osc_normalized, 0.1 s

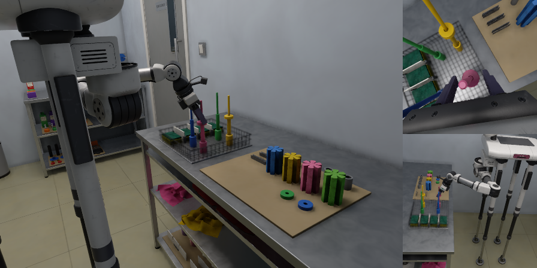R 605 178 158, 43 -12 -89, -26 -97 0, 58. Base. Camera 66 -739 471, 47 81 -33, 85 -52 -5

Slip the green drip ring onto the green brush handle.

[-0.001, -0.001, 0.128, 0.000, 0.000, 0.000, -0.05, 0.000, 0.000, 0.000]
